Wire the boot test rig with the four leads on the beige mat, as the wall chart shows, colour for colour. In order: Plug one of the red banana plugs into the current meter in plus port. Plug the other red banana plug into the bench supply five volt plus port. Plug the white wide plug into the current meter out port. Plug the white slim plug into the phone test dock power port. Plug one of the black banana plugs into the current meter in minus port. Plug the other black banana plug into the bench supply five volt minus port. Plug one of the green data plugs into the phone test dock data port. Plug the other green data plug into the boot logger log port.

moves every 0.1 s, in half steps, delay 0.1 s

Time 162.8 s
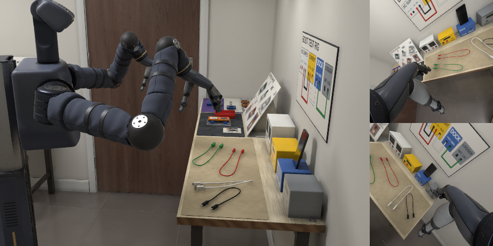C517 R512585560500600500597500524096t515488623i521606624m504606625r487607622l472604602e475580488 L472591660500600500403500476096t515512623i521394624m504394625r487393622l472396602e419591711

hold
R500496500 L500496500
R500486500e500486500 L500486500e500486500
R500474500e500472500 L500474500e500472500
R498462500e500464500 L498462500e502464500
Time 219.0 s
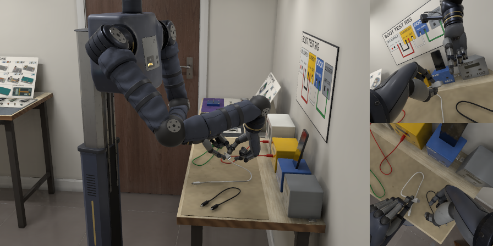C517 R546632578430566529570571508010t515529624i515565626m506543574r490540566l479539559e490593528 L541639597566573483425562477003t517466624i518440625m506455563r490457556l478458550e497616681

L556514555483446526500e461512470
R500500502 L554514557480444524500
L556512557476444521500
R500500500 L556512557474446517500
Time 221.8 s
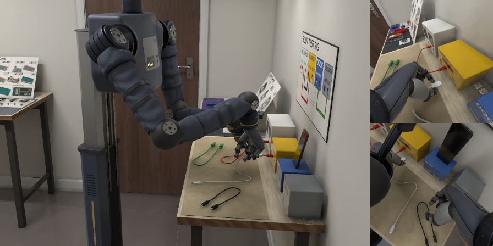C517 R553635580458590515591541511010t515529624i515565626m506543574r490540566l479539559e486595525 L574652630542590488482495402003t517466624i518440625m506455563r490457556l478458550e493617667

R533516511497482432500 L449486455468554521500e480500558
R533518509499482434500 L449488451468556523500e494496557
R531520507501482436500 L449490451470554525500e498494544
R527520505504484441500 L455492454474550525500
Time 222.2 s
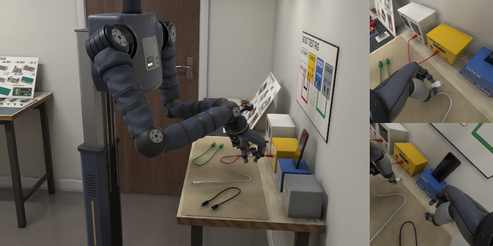C517 R562638582503600509597495524010t515529624i515565626m506543574r490540566l479539559e475600521 L562649620519588457451471418003t517466624i518440625m506455563r490457556l478458550e489617679

R521518504505486451500 L464494461480542522500
R514510501505492469500 L477496474487528515500
R508506499502496484500 L489498487493516509500
Lt503479492
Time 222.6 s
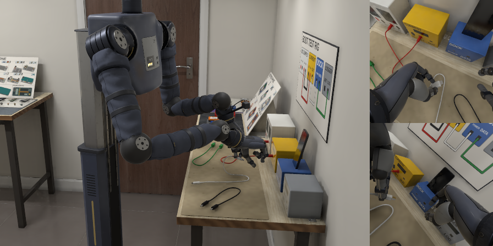C517 R568641583535593514587462532010t515529624i515565626m506543574r490540566l479539559e465604521 L553647611491582443435452441003t517466624i518440625m506455563r490457556l478458550e490617683

hold
hold
L507500507504492496500
L518500518511482491500
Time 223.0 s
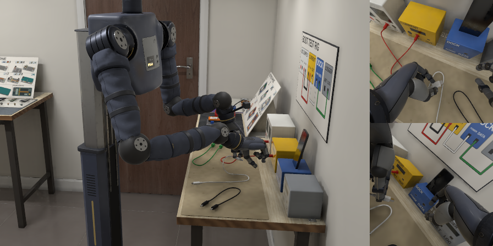C517 R569641583538591514585460533010t515529624i515565626m506543574r490540566l479539559e464605521 L552647610488581442434450444003t517466624i518440625m506455563r490457556l478458550e490617683

L529500531519468486500
L538500540524458481500
L543502544528452481500e513502471
L547502546530450481500e522500464
